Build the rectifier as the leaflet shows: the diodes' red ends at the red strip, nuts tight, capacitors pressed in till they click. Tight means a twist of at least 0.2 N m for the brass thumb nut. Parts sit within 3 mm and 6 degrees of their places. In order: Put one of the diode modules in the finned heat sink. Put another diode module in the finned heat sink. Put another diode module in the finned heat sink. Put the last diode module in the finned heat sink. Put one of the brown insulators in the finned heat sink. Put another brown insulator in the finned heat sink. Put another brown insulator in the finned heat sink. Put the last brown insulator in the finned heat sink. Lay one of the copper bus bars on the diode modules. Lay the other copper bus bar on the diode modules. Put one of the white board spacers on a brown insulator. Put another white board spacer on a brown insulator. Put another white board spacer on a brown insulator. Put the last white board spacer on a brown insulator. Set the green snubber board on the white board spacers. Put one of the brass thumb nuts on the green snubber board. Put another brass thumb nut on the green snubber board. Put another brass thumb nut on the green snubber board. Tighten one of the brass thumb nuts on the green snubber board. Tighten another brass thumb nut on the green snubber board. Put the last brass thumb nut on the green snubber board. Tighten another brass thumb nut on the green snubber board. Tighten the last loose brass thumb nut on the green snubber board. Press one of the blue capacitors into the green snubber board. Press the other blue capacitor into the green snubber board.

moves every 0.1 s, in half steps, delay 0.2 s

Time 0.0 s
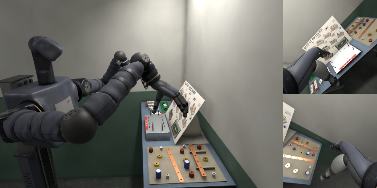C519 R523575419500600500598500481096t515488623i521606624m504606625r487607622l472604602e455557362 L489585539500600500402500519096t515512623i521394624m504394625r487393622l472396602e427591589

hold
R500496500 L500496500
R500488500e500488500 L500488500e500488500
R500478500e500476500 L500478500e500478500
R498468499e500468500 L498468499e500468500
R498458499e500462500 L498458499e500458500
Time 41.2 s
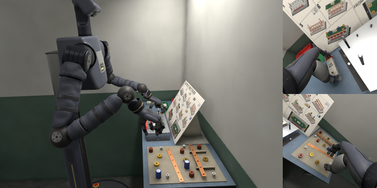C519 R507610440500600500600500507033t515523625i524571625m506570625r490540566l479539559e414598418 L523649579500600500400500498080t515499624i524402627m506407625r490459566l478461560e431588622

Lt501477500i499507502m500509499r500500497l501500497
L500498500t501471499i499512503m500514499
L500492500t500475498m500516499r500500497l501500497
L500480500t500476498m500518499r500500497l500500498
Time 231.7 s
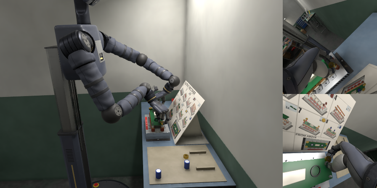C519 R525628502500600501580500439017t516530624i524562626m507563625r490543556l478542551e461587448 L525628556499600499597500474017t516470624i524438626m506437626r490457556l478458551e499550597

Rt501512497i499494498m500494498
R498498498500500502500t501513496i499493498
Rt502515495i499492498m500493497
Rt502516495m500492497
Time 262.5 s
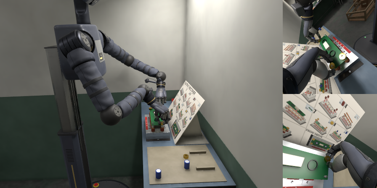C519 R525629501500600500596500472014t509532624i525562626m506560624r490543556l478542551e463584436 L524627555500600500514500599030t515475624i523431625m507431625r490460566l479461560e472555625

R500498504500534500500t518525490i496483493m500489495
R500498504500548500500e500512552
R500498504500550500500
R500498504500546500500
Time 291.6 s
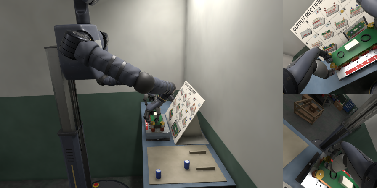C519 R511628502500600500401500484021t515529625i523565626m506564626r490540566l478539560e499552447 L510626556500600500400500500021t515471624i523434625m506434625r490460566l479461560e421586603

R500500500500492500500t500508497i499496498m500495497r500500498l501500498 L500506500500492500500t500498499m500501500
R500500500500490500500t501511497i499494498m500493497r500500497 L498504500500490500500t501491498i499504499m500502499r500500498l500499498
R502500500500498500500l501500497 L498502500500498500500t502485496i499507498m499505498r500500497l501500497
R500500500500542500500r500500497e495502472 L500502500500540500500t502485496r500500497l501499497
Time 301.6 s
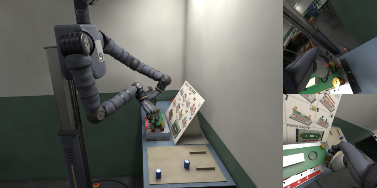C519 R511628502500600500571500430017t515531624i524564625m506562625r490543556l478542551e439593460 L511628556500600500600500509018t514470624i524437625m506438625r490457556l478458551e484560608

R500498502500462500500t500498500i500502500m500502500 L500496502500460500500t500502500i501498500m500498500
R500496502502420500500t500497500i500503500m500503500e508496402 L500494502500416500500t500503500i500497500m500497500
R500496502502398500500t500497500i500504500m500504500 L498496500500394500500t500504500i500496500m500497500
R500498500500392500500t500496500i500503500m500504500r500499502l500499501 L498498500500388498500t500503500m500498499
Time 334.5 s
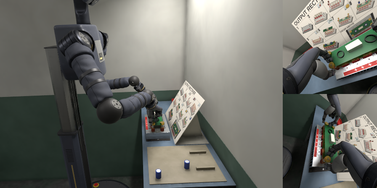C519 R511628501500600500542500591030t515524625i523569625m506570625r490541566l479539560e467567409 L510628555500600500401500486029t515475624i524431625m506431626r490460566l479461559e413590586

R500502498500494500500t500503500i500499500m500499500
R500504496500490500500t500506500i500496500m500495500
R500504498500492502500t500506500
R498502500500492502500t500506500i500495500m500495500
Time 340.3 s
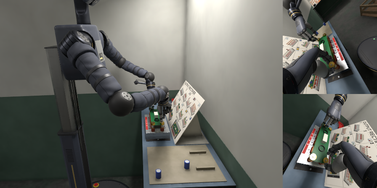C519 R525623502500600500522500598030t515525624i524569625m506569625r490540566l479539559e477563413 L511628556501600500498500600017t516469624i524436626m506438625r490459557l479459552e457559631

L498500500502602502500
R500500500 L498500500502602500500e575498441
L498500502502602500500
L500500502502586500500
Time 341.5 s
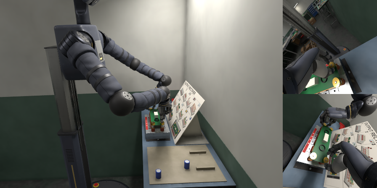C519 R525624502500600500520500598030t515525624i524569625m506569625r490540566l479539559e478563414 L511628556500600500600500508017t514470624i524437626m506438625r490458556l478458551e485560608

R500518502t500504500i500496500m500495500
R500510502498496500500t500503500i500496500m500495500
R500504500498492500500t500503500i500496500m500500499
R500500500500492500500t500498500i500496500m500500499
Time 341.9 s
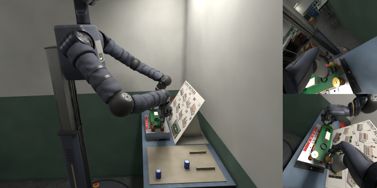C519 R525628502500600500520500598021t515529624i524565625m506565625r490540566l479539559e477564415 L511628556500600500600500508017t514470624i524437626m506438625r490458556l478458551e485560608

R500500500500494500500t500504499i500499500m500496499
R500502500500512500500t501513496i499495498m500491497r500501498l500500498
R500502500500532500500t501519494i498492497m499489496r500500497
R500502500500542500500r500500497l501500497
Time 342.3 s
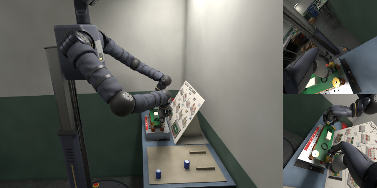C519 R525628502500600500514500599020t515528624i524563626m506564625r490540566l479539559e478564415 L511628556500600500600500508017t514470624i524437626m506438625r490458556l478458551e485560608

R500502500500542500500t503519494i499492498m499489496r500500497
R502502498500536500500t505521493i499492497m500487495r500500497l501501498
R502502498500526500500t507523492i498491497m500486494r500500497l500500498
R500500500498514498500r500500497l500500498
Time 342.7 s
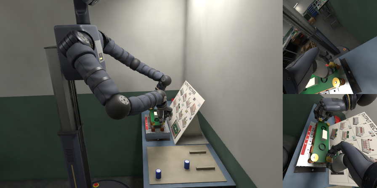C519 R525629502500600500541500591017t512531623i524561625m506564625r490540562l479539556e474567414 L511628556500600500600500509017t514470624i524438626m506438625r490458556l478458551e485560608

Rl500500498
Rt508522492m499485494r500501497l500501498
hold
R502502500500502500500t509523492l500501498
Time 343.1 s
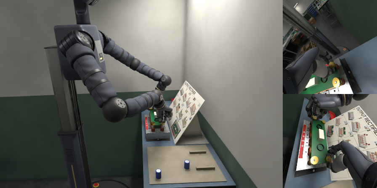C519 R525629502500600500552500586016t511532623i524561625m507564625r490540559l479540553e471569414 L511628556500600500600500508017t514470624i524437626m506438625r490458556l478458551e485560608

R502502500500512500500
R502500500500524502500t510523492i497490497r500501499l500501499 Lt501484495m500507497r500499500
R502500500500528500500
R502502500500526500500e484514507
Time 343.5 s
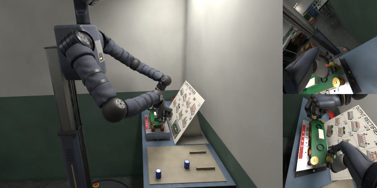C519 R525629502500600500557500582015t511532623i524561625m506564626r490541557l478541551e469571415 L511628556500600500600500508017t514470624i524437626m506438625r490458556l478458551e485560608

R502502498500516500500t512523491i498491496r499502499
hold
Rt513523491
hold
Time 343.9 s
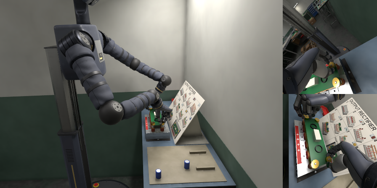C519 R524629502500600500568500574015t510532623i524560625m506564626r490542556l478542551e467573416 L511628556500600500600500509017t513470624i524438626m506438625r490457556l478458551e485560608

Rt511518494i498493497m499488495 L500500502500498500500t502488497i499506498m500505498
R504500498t504506499i499498500m500496499 L500500502500494500500t501496499i500502499m500502499
R502498500t500499500i500501500m500501500 L500498502500484500500t500501500i500499500m500499500
Rt500498500i500502500m500502500 L500496502500448500500t500502500i500498500m500498500
Rt500497500i500503500m500503500 L500496502500412498500t500503500i500496500m500497500
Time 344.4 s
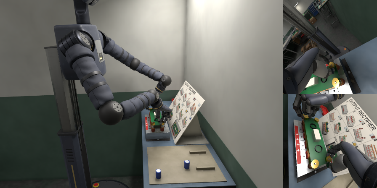C519 R525629502500600500568500574017t511531623i525561625m506565626r489543555l478542551e467573416 L511628556499600500599501511019t513471624i524437625m506437626r490457556l478458551e485560608

R502500500t500496500i500503500m500504500 L500496500500396498500t501504500i500495500m500497500
R500498500t502492500i500508500m500507499r500498504l501498504 L500498500498392500500t501503500i500495500m500496499r500502503l500502504e431496565
R498484500t503493500i499508500m500505499l500499503 L500498498498390500500m500496499r500503504l500501503
R500472494t503496501r500498507l501498505 L500498498498390498500t501500500i500499500m500498499r500502507l501502506
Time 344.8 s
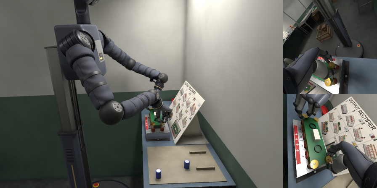C519 R525628502500600500568500573028t511526623i525566625m506570626r490543556l478541552e467573416 L511628556500600501565500576028t513475624i524432625m506432626r490458557l478459552e472560621

R510474466500502500500t502499501i499502501r500500504l500500503 L500498498498394498500t501500500l500500503
R519482437500504500500t502500501r500500502l500500503 L500496498498396498500m500501500r500500504l500500503
R526498415500504500500r500500502l500500502 L498496494498398498500r500500502l500500502e421510522
R528512401500504500500 L498496490496400498500r500500502e400550492
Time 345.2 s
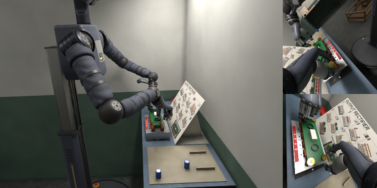C519 R527623495500600500569500572036t514521624i524572626m506573625r490541562l478540557e466569410 L511628557500600501491499600030t514476624i524431625m506430625r490460564l478460557e456558632

R531522395500504500500r500500502l501500501 L498496490496400498500e382584455
R531524393500504500500r500500502l501500501 L500498496498398498500l501500501e381592427
R533524391500504500500 L500498502500394498500
R535524389500506500500r500499501 L502498502500392498500l500501501
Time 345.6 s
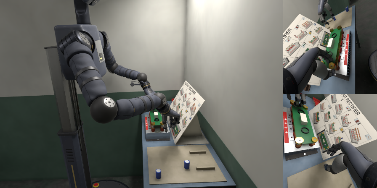C519 R534627472500600500571500570036t515521625i524572626m506573625r490541565l479540558e462561399 L510628555500600500426500567030t515476624i524431625m506431625r490460566l478460559e433573624

R533526387500506500500l500499501 L502498502500402498500l500501501
R533528387500504500500 L502498500502422500500
R531526397500504500500 L500498500502452500500
R526524415500504500500 L502498500500480498500
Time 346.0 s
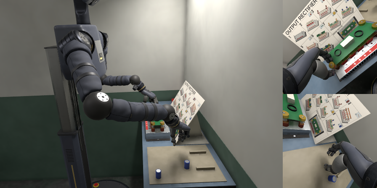C519 R540632450500600500574500567036t515521625i524572626m506573625r490540566l479539559e461556394 L510628556500600500400500509030t515476624i524431625m506431625r490460566l479461560e419585604

R519520441500504500500 L502500502500494498500
R512514466
R505510482
R502506490
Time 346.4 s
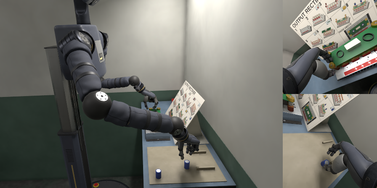C519 R546637433500600501576500565036t515521625i524572626m506573625r490540566l478539560e461556394 L510628556500600500400500494030t515476624i524431625m506431625r490460566l479461560e416589594

R500504496
hold
hold
Lt500499500i500501500
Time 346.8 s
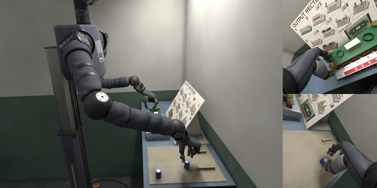C519 R546638431500600500576500565036t515521625i524572626m506573625r490540566l478539560e461556394 L510628555500600500400500494030t515476624i524431625m506431625r490460566l479461560e416589594

L500502500500496500500t500495500i500505500m500504500
L500504500500492500500
L500504500500490500500t500495500i500505500m500504500
L500502500500490500500t500498500i500505500m500504500
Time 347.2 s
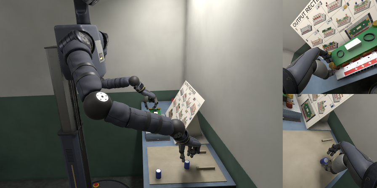C519 R546638432500600500576500565036t515521625i524572626m506573625r490540566l478539560e461556394 L510628556500600500400500491023t515472624i524435625m506434625r490460566l479461560e416589592

L500500500500492500500t500501500i500506500m500504500
L500500500500492500500i500501500m500505500
L500500500500490500500t501493498i499503498m500501499l500500499
L498500500500498500500t502486497i499505498m500503498r500500497l500500498
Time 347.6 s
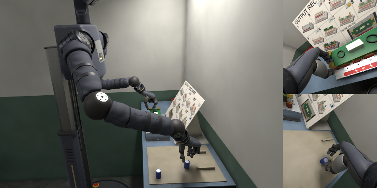C519 R546638432500600500576500565036t515521625i524572626m506573625r490540566l478539560e461556394 L511628556500600500401500484021t514473625i524438626m506437626r490460566l479461560e415590589

L498500500500542500500t502481495i498508498m500505497l501500497
L500500500500588500500t502484496r500500497
L502500500500606500500i498509497m500507497r500500497l501499497
R502500502 L502500500498608500500r500500497
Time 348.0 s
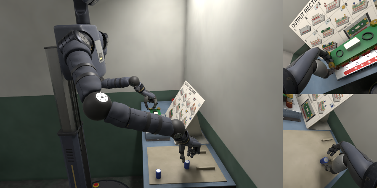C519 R546638431500600500576500565036t515521625i524572626m506573625r490540566l478539560e461556394 L510628555500600501401500515018t514470624i524437626m506436625r490460563l479461557e419586603

L500500500498604502500r500500497l500500498
L500498502500598502500t502484495m500506498r500500497l500500498
L502500502498594500500e586442542
L502500502498594500500r500499498l500499498
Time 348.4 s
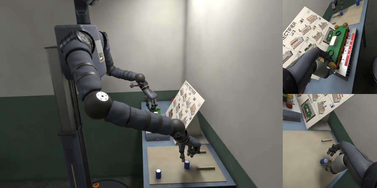C519 R546638432500600500576500565036t515521625i524572626m506573625r490540566l478539560e461556394 L510629556500600501441499581018t515470624i523437625m506437625r490460559l479461554e439568628

L500500504498598502500e573492485
R500500502 L500500502498604502500
L500500500500610502500t500486496i499511497r499499499l500499499
L500500500500612500500
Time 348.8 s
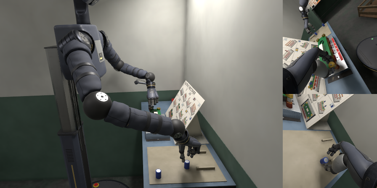C519 R546638431500600500576500565036t515521625i524572626m506573625r490540566l478539560e461556394 L511629556501600500512500599018t515469624i524436626m506437625r490459558l479460552e456564627

L500500500500610500500
L500498500500610502500i498509497m500507497r500499499l500499499
L500498500502600502500
L500498500502580500500
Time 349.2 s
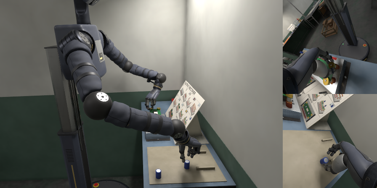C519 R546638432500600500576500565036t515521625i524572626m506573625r490540566l478539560e461556394 L511629556501600499576500565018t514470624i524438625m506437625r490458557l478459552e469565618

L500498500500554500500
L500498500500524500500t502487496i499508498m500505498r500499500
Lt501490497i499507498m500504499
Lt500489497
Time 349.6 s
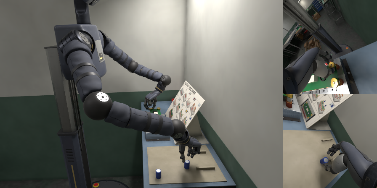C519 R546638431500600500576500565036t515521625i524572626m506573625r490540566l478539560e461556394 L511629556500600499598500518018t515470624i524437625m506437625r490458556l478458551e480564608

Lt500487496i499509497m500505498
Lt500493498i499505499m500503499
L500500502500494500500t500499500i500501500m500501500
L498498502500474500500t500501500i500498500m500499500
L498496502500438500500t500503500i500497500m500497500
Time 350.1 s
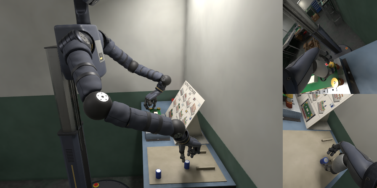C519 R546638431500600500576500565036t515521625i524572626m506573625r490540566l478539560e461556394 L511629556500600500598500517018t515470624i524437626m506437625r490457556l478458551e481564608

L500496502500412500500t500503500i500496500m500496500
L500496502500404500500t500504500i500495500m500496500r500501502l500501501
L498498502500404498500m500496500r500502503l500502504
L498500500498402498500t500501500i500499500m500498500r500503504l501502506e427494557
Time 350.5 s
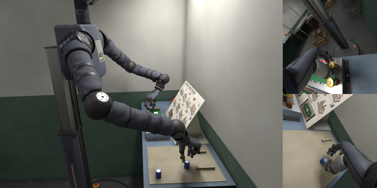C519 R546638432500600500576500565036t515521625i524572626m506573625r490540566l478539560e461556394 L511628556500600500583500556025t515473624i524433626m506433626r490457556l478458551e474565614

L498500498498402498500r500501506l500501504
L498498498500402500500l500500502
L498498498498410500500r500500504l500500502
L500498498498428498500
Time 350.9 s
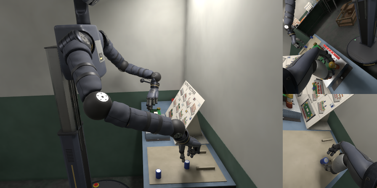C519 R546638432500600500576500565036t515521625i524572626m506573625r490540566l478539560e461556394 L511628556500600501524499597030t515476624i524431626m506430626r490460561l478460556e459565625

L500498498498452498500r500500502
L500500498498478498500l501500501
Lr500500501
hold
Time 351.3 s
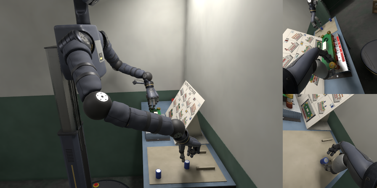C519 R546638432500600500576500565036t515521625i524572626m506573625r490540566l478539560e461556394 L511627556500600500468500595030t515475624i524431626m506430626r490460565l478460558e447563631

Ll500501501
L498500500500498500500t500495500i500507500m500506500
L498504500502494500500
L498504500502492500500t500495500i500507500m500506500
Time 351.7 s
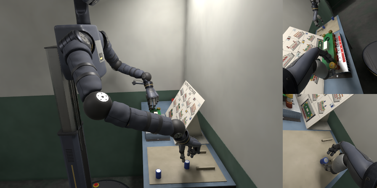C519 R546638432500600500576500565036t515521625i524572626m506573625r490540566l478539560e461556394 L511628556501600500467501595030t515475624i524431626m506430626r490460566l479460559e447563631

L498502500500492500500t500495500i499502500m500506500
L500502502500492500500t501496499i499504499m500502499
L500502502500490500500t502487496i498508497m500506497r500500498l501499498
L500502502500490500500t503478492i498513495m499511494r500500497
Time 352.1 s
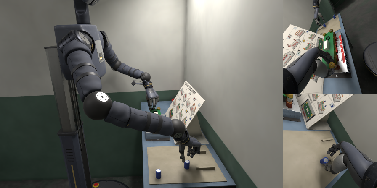C519 R546638432500600500576500565036t515521625i524572626m506573625r490540566l478539560e461556394 L510628556500600500462500593020t514471625i524437626m506436626r490460566l478461559e446564631

L500502502500490500500t503475491i498514495m499513494r500500497l501500497
L500500502500504500500r500500497l500500498
L500502502500532500500r500500497l500500498
L500504502500554500500r500500497l500500498
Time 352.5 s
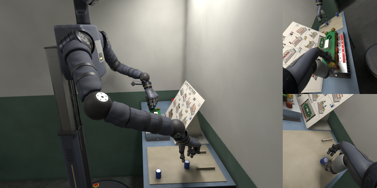C519 R546638431500600500576500565036t515521625i524572626m506573625r490540566l478539560e461556394 L510628556500600500456500590017t514469624i524438625m506437625r490460564l479460557e444564630

L502502502500560500500t502477491m500512495r500500497l501499498
L500502502500556500500
L500502502500546500500m500511495r500499497l500499498
L500502502500532502500
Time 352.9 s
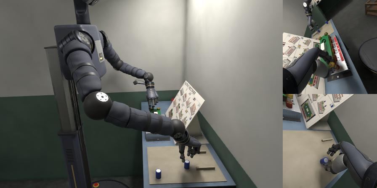C519 R546638432500600500576500565036t515521625i524572626m506573625r490540566l478539560e461556394 L511628556501600500487500599016t517469624i524438626m505438625r490460560l479460554e451563630

Lt497478492i498515495l500500498
L498502502500504500500
Lt496478492m500510496r499499499l500499499
hold
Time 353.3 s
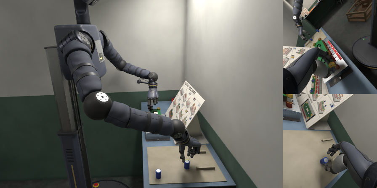C519 R546638431500600500576500565036t515521625i524572626m506573625r490540566l478539560e461556394 L511628556500600500511500599016t519469624i524437626m505438625r490459557l479459552e456564627

L498502502500510500500
L498502502500526500500t495478492r500498499
L500504502500538500500
L500502500500544500500
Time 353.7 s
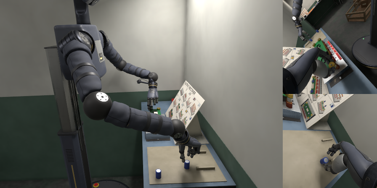C519 R546638431500600500576500565036t515521625i524572626m506573625r490540566l478539560e461556394 L511628556501600500514500599016t518469624i525437626m505438625r490458557l478458551e457564627

L500502500502542500500
L498502500502532502500
L498502502500522502500
hold
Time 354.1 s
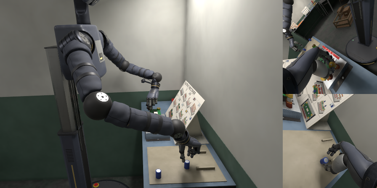C519 R546638432500600500576500565036t515521625i524572626m506573625r490540566l478539560e461556394 L511628556501600500543500591015t516468624i526437626m505439625r490457556l478458551e463564623

hold
L496502502500514500500
L496502502500528500500
L496502502502532500500
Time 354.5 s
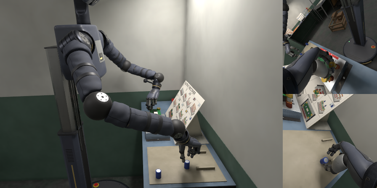C519 R546638431500600500576500565036t515521625i524572626m506573625r490540566l478539560e461556394 L511629556500600499552500586015t516468624i526437626m505439625r490457556l478458551e466565621

L496502504502530500500t496479492i496516494
L496502504502520500500
hold
hold
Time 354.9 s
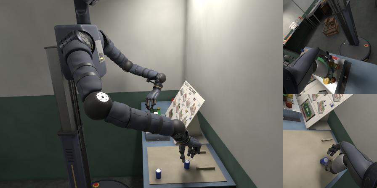C519 R546639431500600500576500565036t515521625i524572626m506573625r490540566l478539560e461556394 L511629556501600499568500574015t517468624i525437626m505440624r490457556l478458551e470565618

L496502504500516500500t495479492m502507497
L496502504500530502500
L496502504502532502500
L496502506502530500500t494479492i496517494m501506497
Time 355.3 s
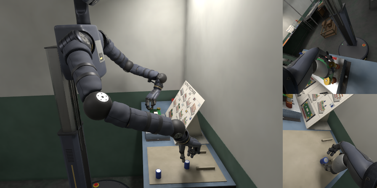C519 R546638431500600500576500565036t515521625i524572626m506573625r490540566l478539560e461556394 L511629556501600499573500569015t517468624i525437626m505440624r490457556l478458551e471565617

L494500506502520500500
L494500508
Lt492478491
hold
